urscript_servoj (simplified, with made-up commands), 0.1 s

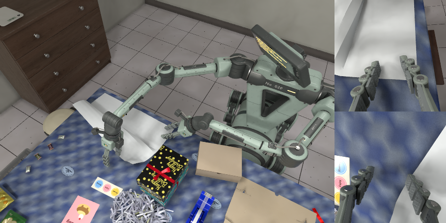R joints 90 55 -85 51 -96 81 89, 684 -547 26, 22 -6 -97, -97 4 -22, 62. L joints 85 -14 -92 78 -106 45 17, 444 -397 22, 11 -69 -71, -99 -16 0, 40. Torso joints 221. Camera 974 -117 972, -54 -28 -79, -47 88 1
right: servoj([1.5708, 0.9589, -1.4838, 0.8929, -1.6714, 1.4176, 1.5498])
right: rq_move(118)
left: servoj([1.4791, -0.2413, -1.6073, 1.3677, -1.8534, 0.7816, 0.2896])
left: rq_move(167)
set_torso([0.221])

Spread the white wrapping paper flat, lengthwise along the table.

right: servoj([1.5635, 0.9343, -1.4825, 0.8534, -1.6695, 1.4031, 1.5359])
left: servoj([1.4750, -0.2487, -1.6169, 1.3568, -1.8543, 0.7858, 0.2860])
